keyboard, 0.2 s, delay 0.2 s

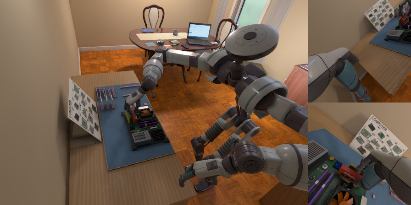R -84 836 922, -1 100 7, -94 1 -34, 11, tips 22 41 153, 34 73 154, 9 72 155. L 254 713 365, 1 100 -1, 100 -1 -1, 119, tips 22 14 152, 30 -130 154, 6 -130 154. Base. Camera 949, 5 63 78, 100 -9 0

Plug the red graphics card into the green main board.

R> f1 w2 k1 x11
